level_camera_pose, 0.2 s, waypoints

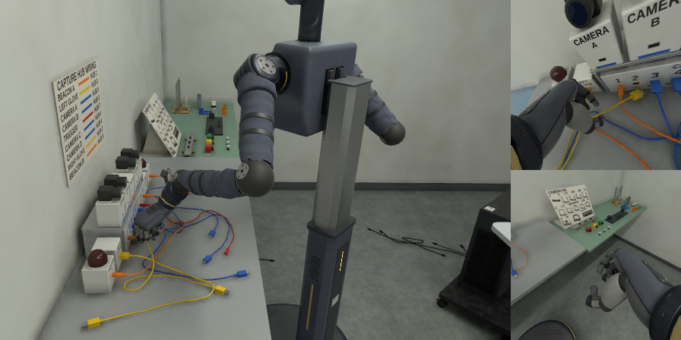R 247 535 1744, -46 85 -25, -48 0 88, 17, tips 17 24 106, 17 69 108, 6 43 74, -10 40 66, -21 39 60. L -301 712 1073, -7 99 12, 85 0 53, 11, tips 15 -29 124, 15 -65 125, 7 -44 74, -10 -40 66, -21 -39 60. Base. Camera 776, 2 40 92, 100 -5 0
R562634686454585475452500588017t500500500i500500500m500500500r500500500l500500500 L425678518493599512585500553011t500500500i500500500m500500500r500500500l500500500 B500500500

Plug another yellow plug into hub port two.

Ri499500500m500500499r501500499l501500498 L423683521493599512584499554010t500500501i500499500m500500499r501500500
